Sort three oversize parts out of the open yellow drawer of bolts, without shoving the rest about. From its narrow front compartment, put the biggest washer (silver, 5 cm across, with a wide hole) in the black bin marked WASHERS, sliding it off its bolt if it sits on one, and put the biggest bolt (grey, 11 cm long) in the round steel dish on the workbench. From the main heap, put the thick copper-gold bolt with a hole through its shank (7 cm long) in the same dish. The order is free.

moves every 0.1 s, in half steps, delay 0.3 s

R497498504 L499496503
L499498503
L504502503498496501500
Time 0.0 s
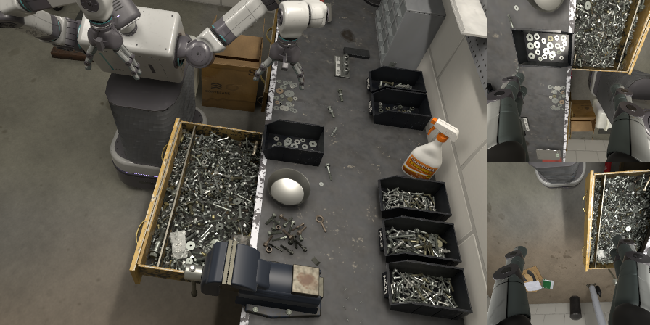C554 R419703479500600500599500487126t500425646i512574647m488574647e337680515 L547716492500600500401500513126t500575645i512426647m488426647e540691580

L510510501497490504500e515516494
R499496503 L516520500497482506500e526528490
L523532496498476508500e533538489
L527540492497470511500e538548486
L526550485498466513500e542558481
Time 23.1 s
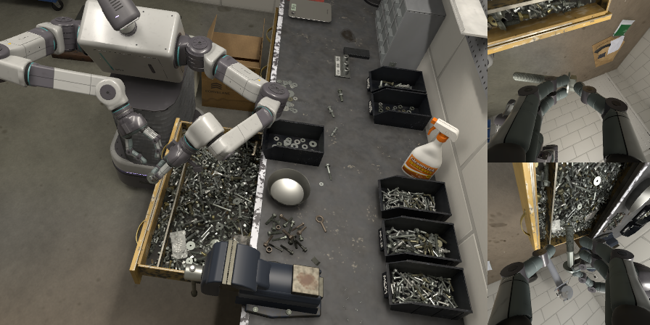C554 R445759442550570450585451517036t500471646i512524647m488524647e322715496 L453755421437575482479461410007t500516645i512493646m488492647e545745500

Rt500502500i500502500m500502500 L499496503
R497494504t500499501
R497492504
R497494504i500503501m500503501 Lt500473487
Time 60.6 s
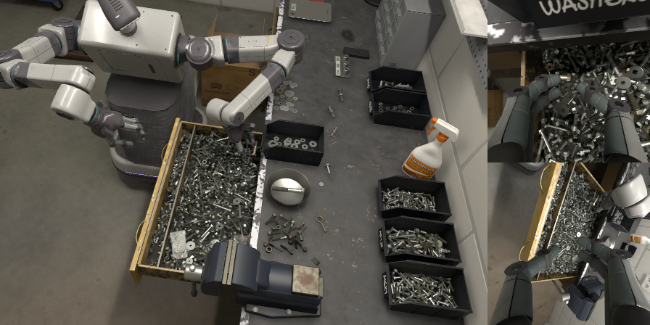C554 R435737441554582520577443529027t500477645i512521646m488522646e335717492 L530805493553585505481517403024t500521646i512480646m488480647e563731556

L502518503
Le502514495
hold
hold
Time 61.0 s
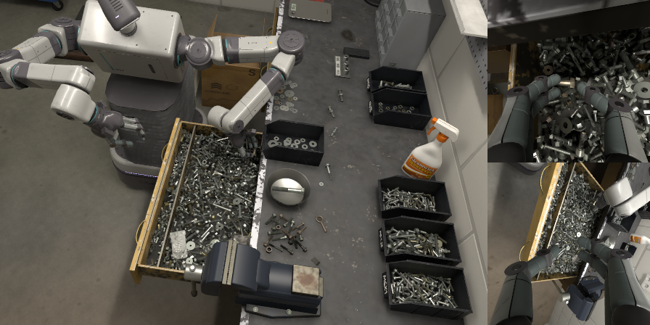C554 R435737441554582520577443529027t500477645i512521646m488522646e335717492 L533813494555583505481519404025t500522646i512480646m488480647e563731554

hold
L501500502
L501504502
L501506502
L501504502499500498500
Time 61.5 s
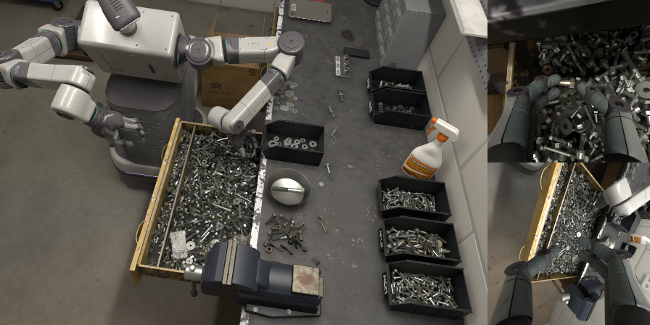C554 R435737441554582520577443529027t500477645i512521646m488522646e335717492 L533814494555583505481519404025t500522646i512480646m488480647e563732555

L499496503500500500500
Lt500501500
hold
hold
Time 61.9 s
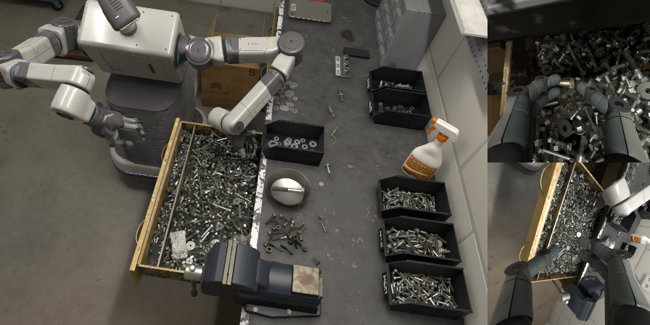C554 R435737441554582520577443529027t500477645i512521646m488521646e335717492 L534815494556583505481518404024t500521645i512480646m488480647e563732554

hold
hold
hold
hold
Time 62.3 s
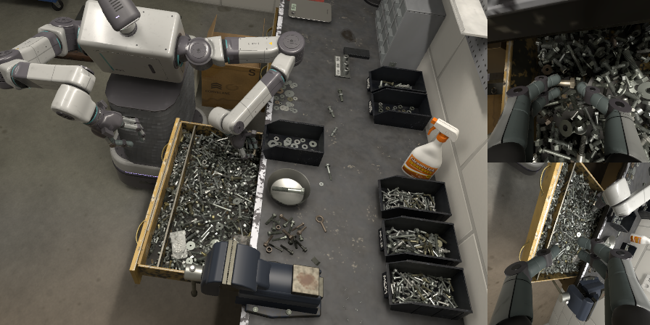C554 R435737441554582520577443529027t500477645i512521646m488521646e335717491 L534815495555583505481519404024t500521645i512480646m488480647e563732554

hold
hold
L499500503499500498500
L501502502
L502506503
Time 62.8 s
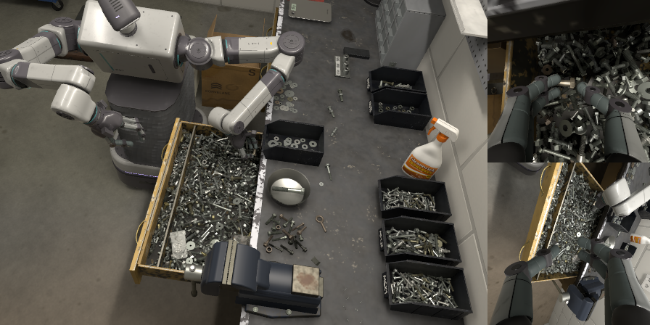C554 R435737441554582520577443529027t500477645i512521646m488522646e335717492 L534815495555583505481519404025t500521645i512480646m488480647e563732554

L502508503
L498496501
L500494500t500505502
Lt500505502
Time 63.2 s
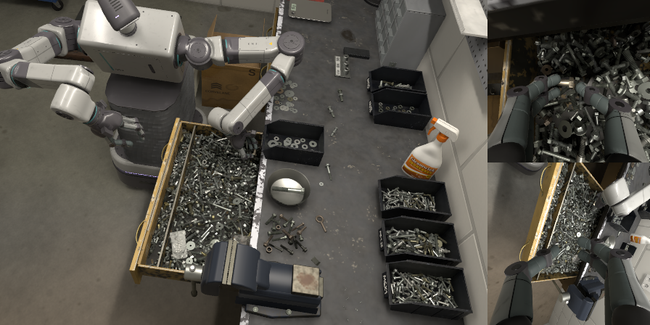C554 R435737441554582520577443529027t500477645i512521646m488522646e335717492 L534815495556583504481518403022t500518644i512480646m488480647e563732554

hold
Lt500504502
hold
hold
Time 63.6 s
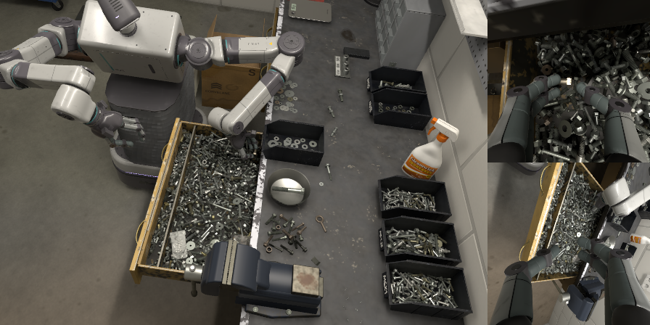C554 R435737441554582520577443529027t500477645i512521646m488521646e335717491 L534815494556583505481518404024t500520645i512480646m488480647e563732554

Lt500504501
hold
hold
Lt500503501m500501500
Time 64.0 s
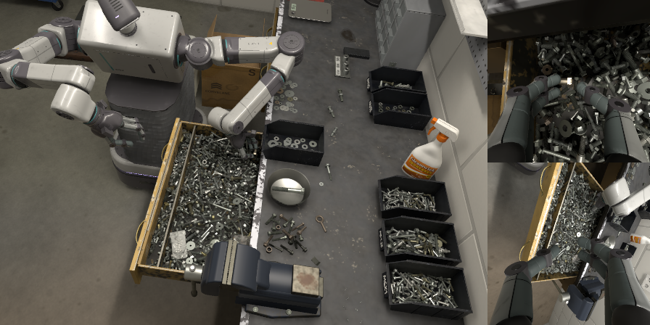C554 R435737441554582520577443529027t500477645i512521646m488521646e335717491 L534815495556583505481518404024t500521646i512480646m488480647e563732554

L499496503t500496500i500504500m500505500
L499494503t500495500
L498494501502500499500t500498500i500501500m500501500
L496494500502498499500t500494498i500504499m500505498
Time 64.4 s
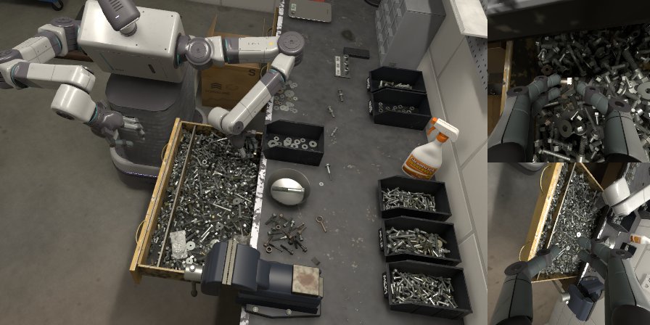C554 R435737441554582520577443529027t500477645i512521646m488521646e335717491 L534815495556583505481518404024t500521645i512480646m488480647e563732554

L496496500t500499500i500502500m500502500
Lt500495499i500503499m500504499
Lt500491497i500506498m500507498
Lt500501501i500500501m500499501
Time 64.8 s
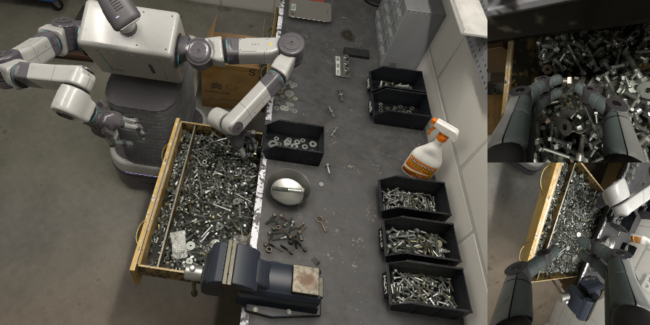C554 R435737441554582520577443529027t500477645i512521646m488521646e335717492 L533814494556583506482519404015t500516645i512484646m488485646e563732553

Li500499501
Lt500506502m500496501
Lm500498500
hold
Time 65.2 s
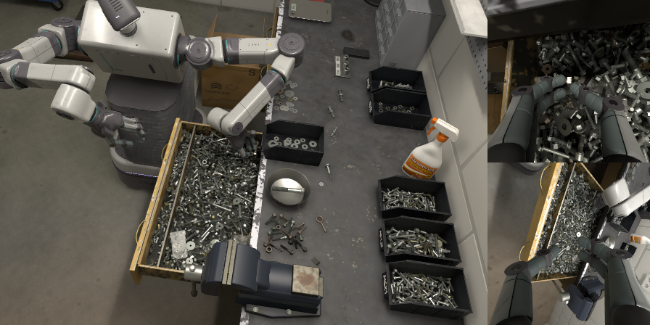C554 R435737441554582520577443529027t500477645i512521646m488521646e335717492 L533814494556583506482519404007t500512644i512487646m488488646e563733553

L501498502
L504502503500498500500
L504504503
L504504503
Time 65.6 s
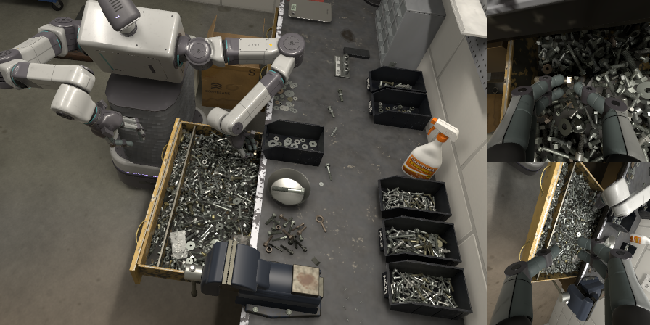C554 R435737441554582520577443529027t500477645i512521646m488522646e335717492 L533814494556583506482519404014t500516646i512486646m488485646e563733553

L504504503
L504504503
L503504501
L503506501
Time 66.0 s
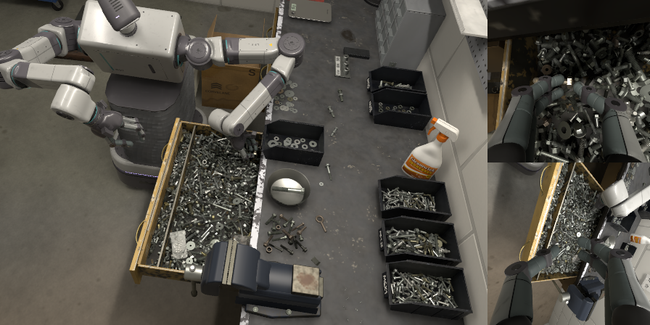C554 R435737441554582520577443529027t500477645i512521646m488522646e335717492 L534816495556583507483519403013t500515645i512486646m488485646e563732553

L504502503
L499496503t500502501
Lt500503501
hold
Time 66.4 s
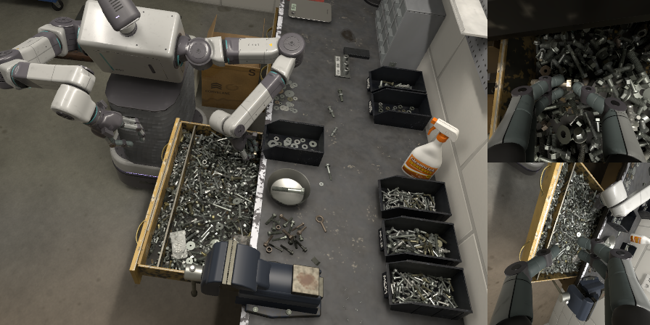C554 R435737441554582520577443529027t500477645i512521646m488522646e335717491 L535817494556583507483519403012t500514645i512485646m488485646e563732553

hold
hold
Lt500502501
hold
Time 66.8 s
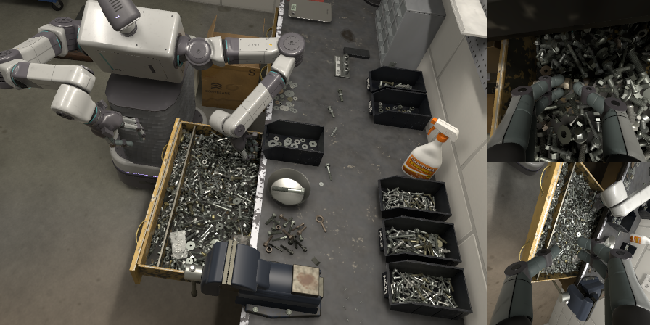C554 R435737441554582520577443529027t500477645i512521646m488521646e335717491 L535817495556583507483519403013t500515645i512485646m488485646e563732553

hold
Lt500499500i500502500m500502500
Lt500495500i500504500m500504500
Li500505500m500504500
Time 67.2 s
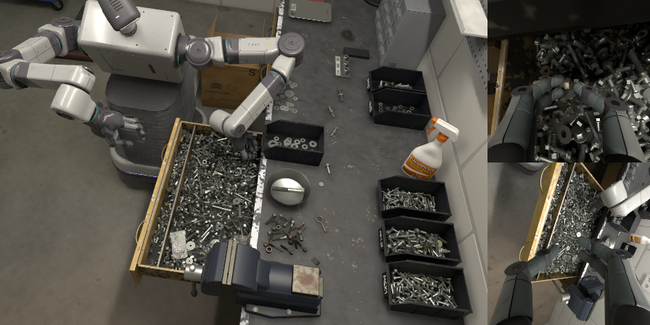C554 R435737441554582520577443529027t500477645i512521646m488522646e335717492 L535817495556583507483519403014t500516646i512485646m488485646e563732553

Lt500495500i500505500m500505500
Lt500500499i500499500m500505500
Lt500501500i500499500m500505500
Lm500505500
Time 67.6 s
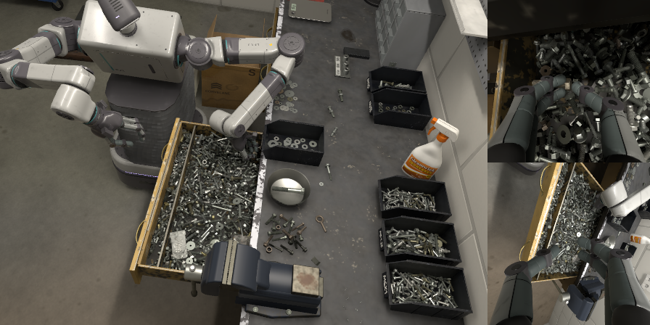C554 R435737441554582520577443529027t500477645i512521646m488522646e335717492 L535817494556583507483519403007t500513646i512488647m488488646e563732553

Lt500497499i500503499m500502499
Lt500493497i500505498m500503498
Li500506498m500504498
Lt500495498
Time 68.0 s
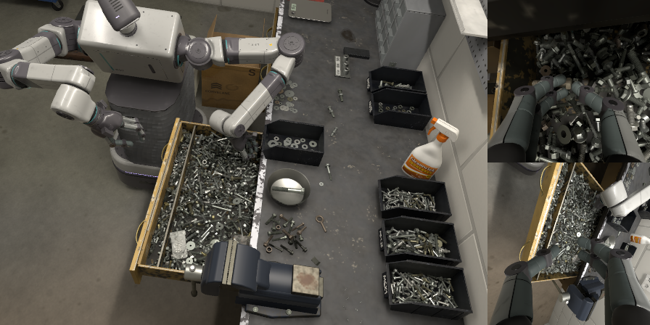C554 R435737441554582520577443529027t500477645i512521646m488522646e335717492 L535817495556583507483519403006t500513646i512488647m488493647e563732553

hold
Lt500495498i500506498m500504498
Lt500494498
Lt500493498i500507498m500505498
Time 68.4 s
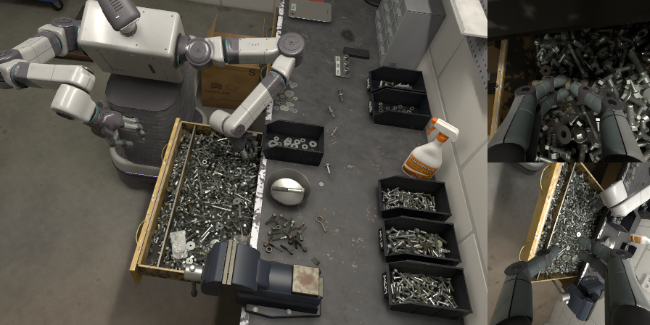C554 R435737441554582520577443529027t500477645i512521646m488522646e335717492 L535817495556583507483519403002t500510645i512489646m488494646e563732553

Lm500504499
hold
L498496501t500492496i500509496m500505498
L498490501t500490496i500510496
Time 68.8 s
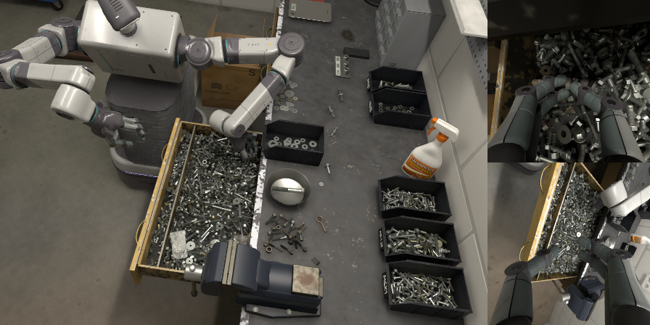C554 R435737441554582520577443529027t500477645i512521646m488522646e335717492 L535817495556583507483519403000t500510645i512490646m488495645e563732553

L496482500
L491474500t500490495i500511495m500506497
L487468501t500490495i500511495m500508496
L482462501t500490495m500510495
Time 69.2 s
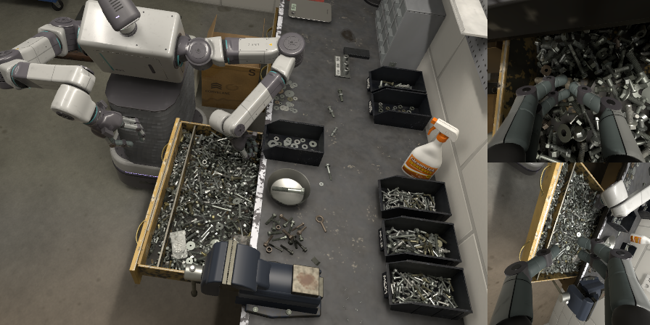C554 R435738441554582520577443529027t500477645i512521646m488521646e335717491 L535816494556583507483520403000t500509645i512490646m488495646e563732553

L476458498i500510496m500511495
L472458499
L477464499t500489495m500510495
L487478501t500487494i500511495m500511495
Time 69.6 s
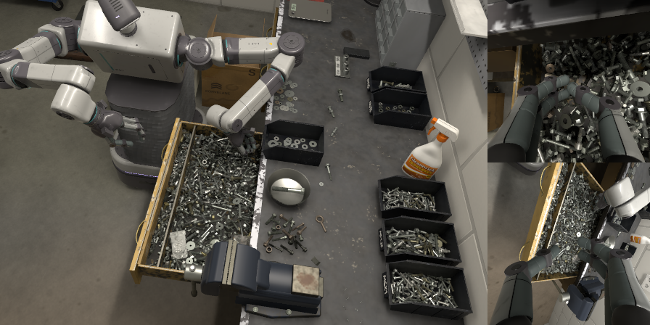C554 R435737441554582520577443529027t500477645i512521646m488522646e335717492 L532809494556583507483519403000t500506643i512493645m488495646e563732553

Lt500487493m500512494
Lt500486492i500512494
Li500513494m500514493
L497492499500498500500t500486492i500513493
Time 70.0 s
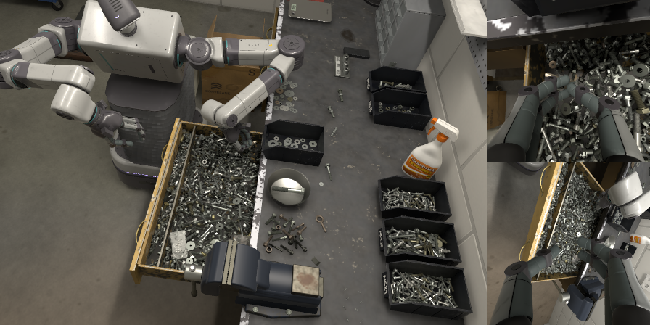C554 R435737441554582520577443529027t500477645i512521646m488522646e335717492 L528804494556583507483519403000t500505643i512493646m488495646e563734551

L494468485497490504500
L491446471495480507500
L492448473495480507500
L493460479497486504500
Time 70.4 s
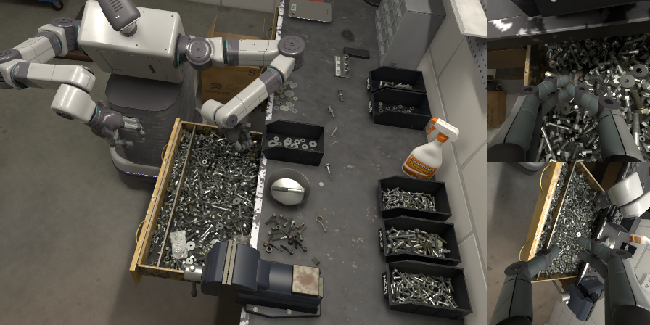C554 R435737441554582520577443529027t500477645i512521646m488522646e335717492 L527803493555583507484519403000t500504642i512493646m488495646e563734551

L495464482497488504500
L496466484497488504500e495500475
L496466484497488504500e496488477
L493466483497486504500e494482473
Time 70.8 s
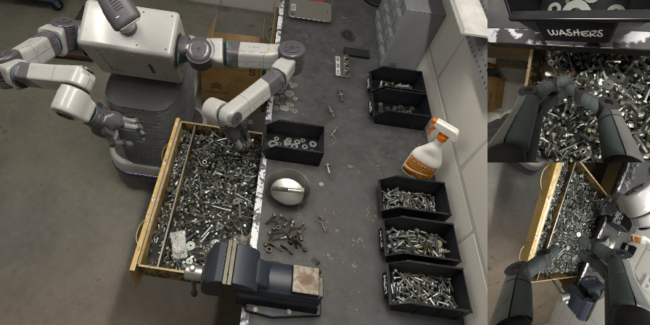C554 R435737441554582520577443529027t500477645i512521646m488522646e335717492 L526793487550586512496516401000t500504642i512493646m488494647e563736547

L495460480496484505500e496482477
L498458476496484505500e493480474
L500456475496484505500e494484476
L501458472497482506500e494486476
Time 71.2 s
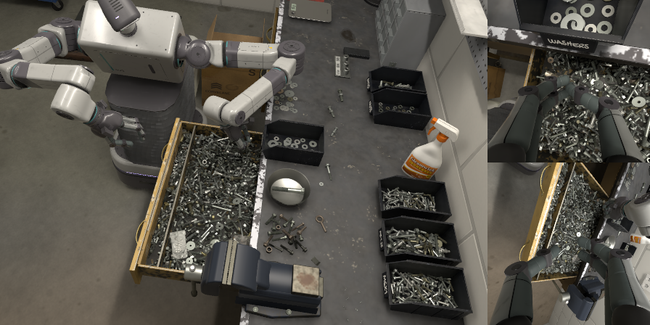C554 R435737441554582520577443529027t500477645i512521646m488521646e335717492 L525785482545588515507514401000t500504642i512493646m488494647e562731542

L509448458493474508500e488462479
L516446450492468511500e479432482
L525448442492466511500e471412484
L533452440492466511500e463410484
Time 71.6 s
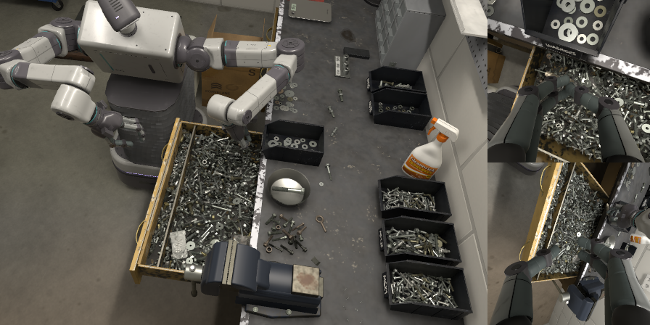C554 R435737441554582520577443529027t500477645i512521646m488522646e335717492 L525777476539590518519511403000t500504642i512493646m488494647e561727539

L538460440492466511500e460416481
L541464438491466512500e458428473
L544462434490466510500e466456464
L543464437491466509500
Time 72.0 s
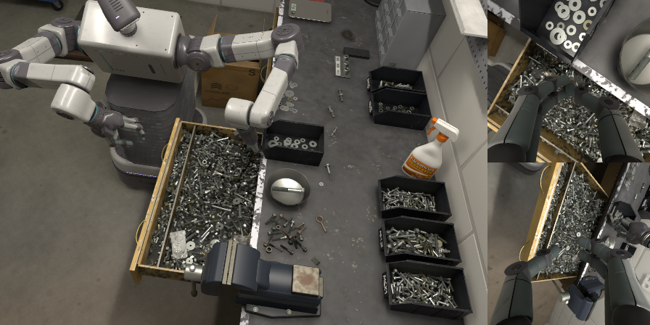C554 R435737441554582520577443529027t500477645i512521646m488522646e335717492 L531767463526594522543509410000t500504642i512493646m488494647e555711537

L541466438492466511500
L543468442491466512500
R497496504 L547476444491466512500
L546488451492466511500
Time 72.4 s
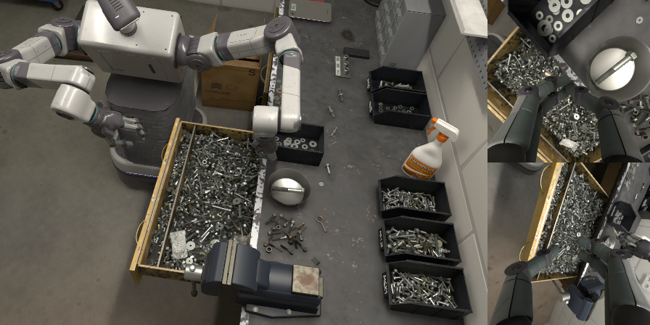C554 R435738441554582520577443529027t500477645i512521646m488522646e335717492 L540760448512597522564509424000t500504642i512493646m488494647e549701530

L547498458491464509500
L545504466491466509500
L547510469492466511500
L544518473492466511500
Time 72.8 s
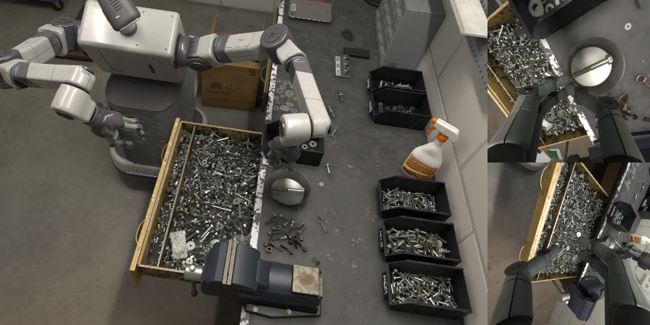C554 R435737441554582520577443529027t500477645i512521646m488522646e335717492 L550757435498598517581512443000t500504642i512493646m488494647e546702521

L539522476491466509500
L530530481491472509500
L519546489494484506500
L509558495498494501500
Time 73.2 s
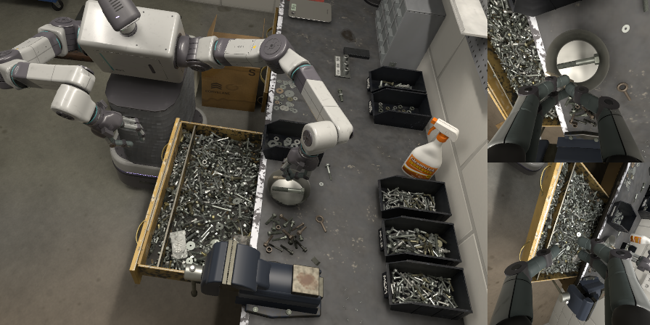C554 R435738441554582520577443529027t500477645i512521646m488522646e335717492 L560760428486599509592517465000t500503642i512493646m488494647e545707515

L500556500
L497542502
L496518505
hold
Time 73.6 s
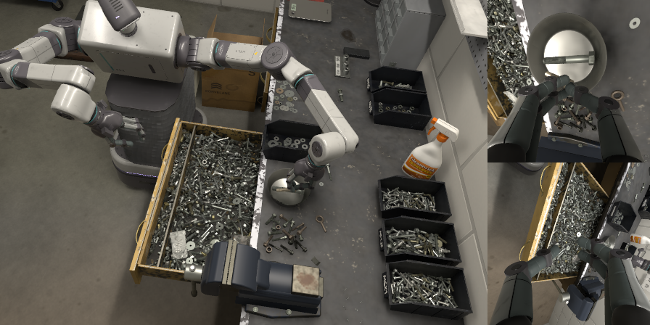C554 R435737441554582520577443529027t500477645i512521646m488522646e335717492 L564772424481598505595519475000t500503642i512493646m488494647e547713513

L498494505
hold
hold
hold
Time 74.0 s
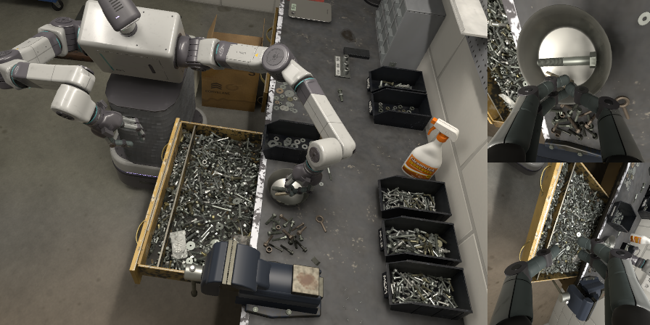C554 R435737441554582520577443529027t500477645i512521646m488522646e335717492 L564776424482598505595519475000t500503642i512493646m488494647e548714514

hold
L496494505
hold
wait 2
L498498505
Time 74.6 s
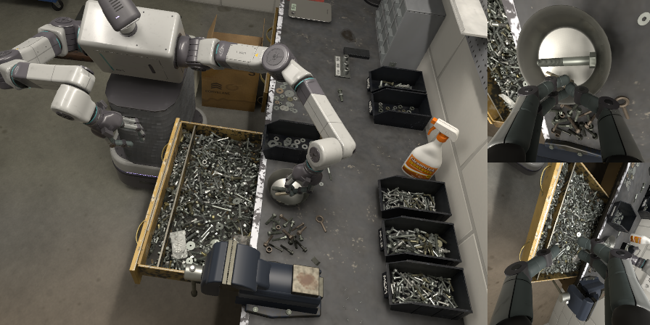C554 R435738441554582520577443529027t500477645i512521646m488522646e335717492 L564776425482598505595519475000t500503642i512493646m488494647e548714514

L500502504
L501506506
L500506504
L500506504
L500508504
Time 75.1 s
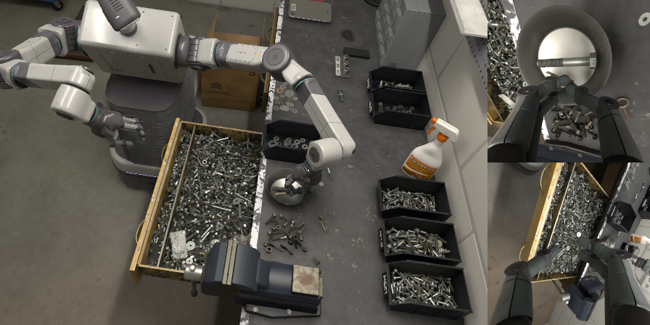C554 R435737441554582520577443529027t500477645i512521646m488522646e335717492 L564777425482598505595519475000t500503642i512493646m488494647e548715514

L500510504
L500510504t500486493i500514493m500515492
L502508503
L502508503
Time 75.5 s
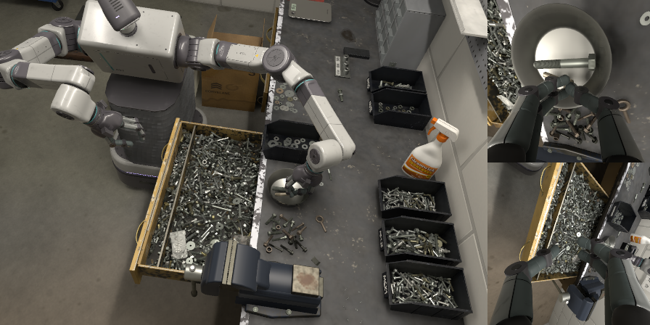C554 R435737441554582520577443529027t500477645i512521646m488522646e335717492 L565779425481598505595519475000t500504642i512493646m488495646e548715514

L500508504
L500510504
hold
hold
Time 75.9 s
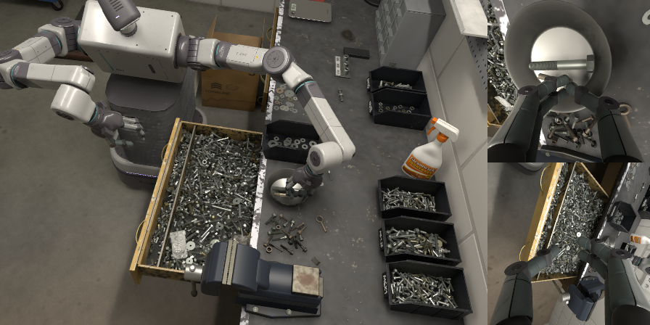C554 R435738441554582520577443529027t500477645i512521646m488522646e335717492 L565782425481598505595520475000t500504643i512493646m488494647e548716513

hold
Lt500490495i500509496m500510495
Lt500498499i500502499m500502499
Lt500501500i500499500m500499500
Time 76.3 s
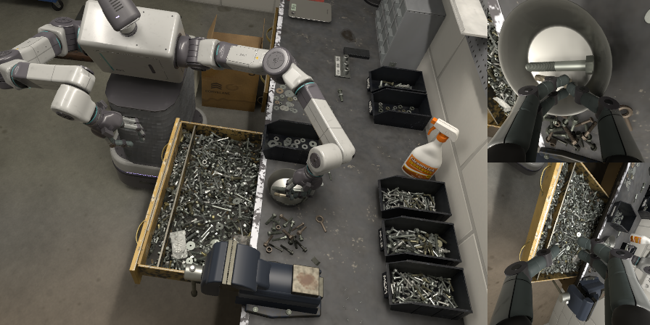C554 R435738441554582520577443529027t500477645i512521646m488522646e335717492 L566783425481598505595520475000t500505643i512493646m488494647e549717513

Lt500502500i500498500m500499500
L497496504t500502500i500498500m500498500
Lt500504500i500497500m500496500
Lt500508501i500493500m500491500
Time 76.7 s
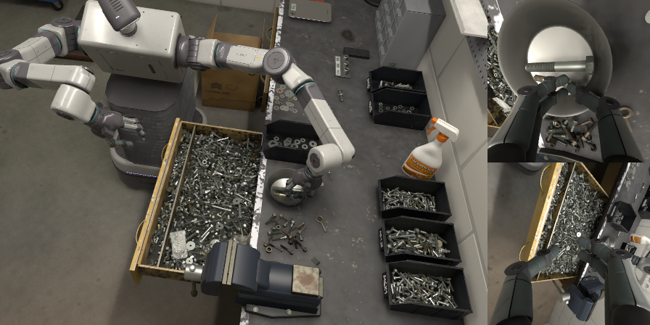C554 R435738441554582520577443529027t500477645i512521646m488522646e335717492 L566784425481598505595519475000t500506644i512492646m488492647e549717513

Lt500508501
Lt500509502
Lt500508502
Lt500507502
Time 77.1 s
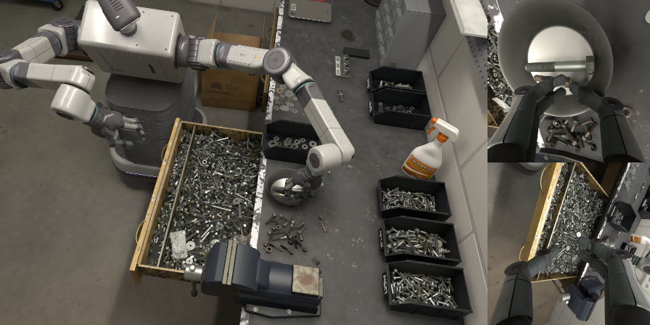C554 R435737441554582520577443529027t500477645i512521646m488522646e335717492 L566783425482598505595519475007t500511644i512487646m488487647e549717513

Lt500506501
Lt500505501
hold
hold
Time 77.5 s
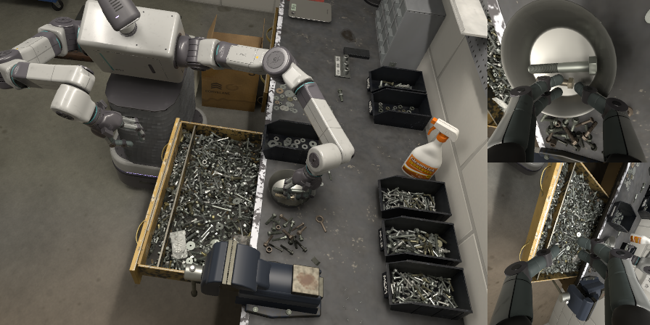C554 R435737441554582520577443529027t500477645i512521646m488522646e335717492 L566783425482598505595519475017t500517645i512484646m488483647e549717513

L499480503t500504500i500498500m500499499
L499462503t500509500i500493500m500494499
L496446505t500506500m500494500
L493438508t500502500
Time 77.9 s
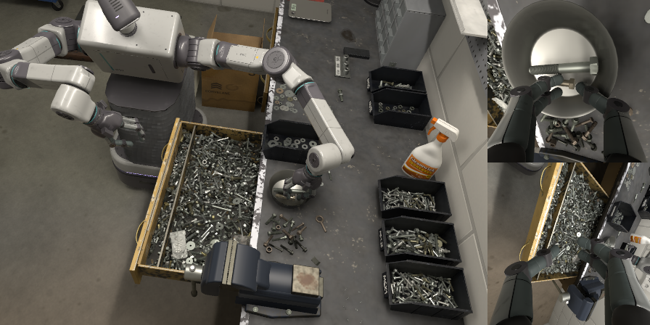C554 R435738441554582520577443529027t500477645i512521646m488522646e335717492 L566783425482598505595519475019t500520646i512484646m488483647e549717513

L491424512t500498500
L489414513m500499500
L489412513
L487414514
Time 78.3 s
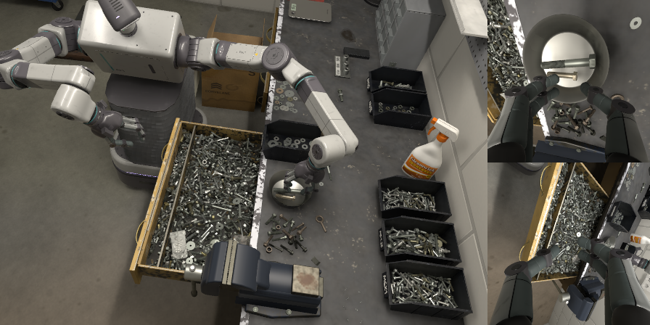C554 R435737441554582520577443529027t500477645i512521646m488522646e335717492 L565772425482598505595519475032t500526646i512478646m488478647e548714514

L489432513
L491452509e489496485
L496476505
L497490504
